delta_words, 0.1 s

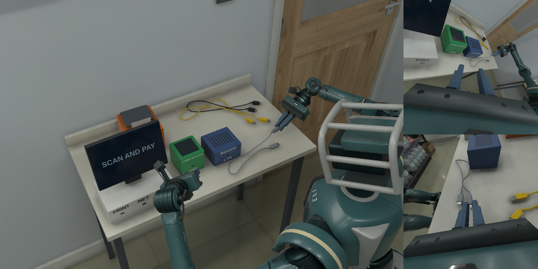R 294 1128 1251, -66 55 -51, -64 -5 77, 10. L -51 976 865, 26 46 85, 88 -47 -1, 32. Base. Camera 1182, -1 68 73, 100 2 0

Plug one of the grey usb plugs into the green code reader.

R left 29 up 21 near 26 tipaway 3 ccw 6 tipleft 4 close 10 L right 23 away 23 tipnear 3 cw 3 tipright 3 B500500500
